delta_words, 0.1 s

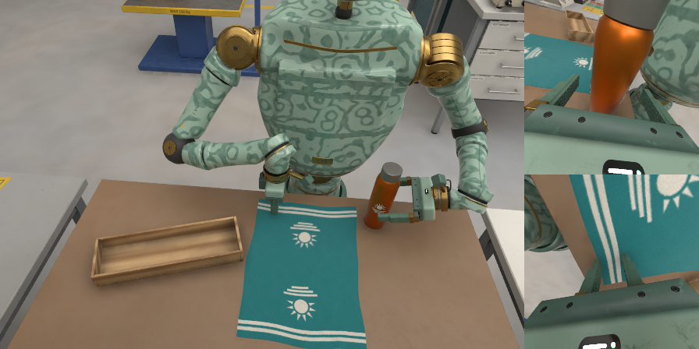R 41 814 682, 1 100 0, -13 0 -99, 36. L 320 737 636, -93 31 21, 22 -1 98, 110. Base. Camera 1627, 0 71 70, 100 0 0

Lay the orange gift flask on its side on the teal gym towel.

R down 4 tipaway 0 L away 1 tipaway 0 B500500500
